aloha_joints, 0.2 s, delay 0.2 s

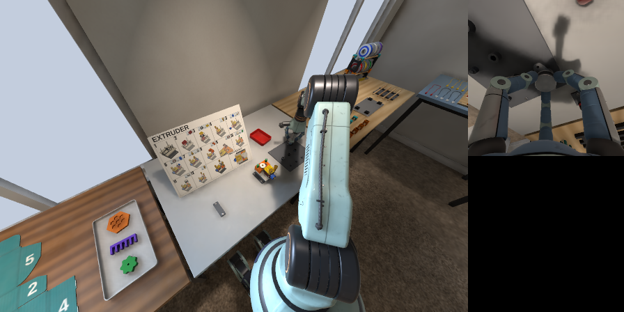R joints 51 48 74 10 52 3, 359 -483 820, 1 -1 -100, 51 -86 1, 30, tips 0 -23 146, 19 11 146, -20 11 146. Torso joints 221. Base. Head -36 51. Camera 37 165 1463, 51 -37 -78, -59 -81 0
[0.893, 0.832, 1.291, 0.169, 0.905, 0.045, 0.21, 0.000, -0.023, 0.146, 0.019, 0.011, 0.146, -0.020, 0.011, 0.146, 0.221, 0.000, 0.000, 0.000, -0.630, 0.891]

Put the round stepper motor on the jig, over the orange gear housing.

[0.894, 0.816, 1.298, 0.168, 0.913, 0.046, 0.11, 0.000, -0.012, 0.141, 0.005, 0.003, 0.139, -0.005, 0.002, 0.138, 0.221, 0.000, 0.000, 0.000, -0.628, 0.891]
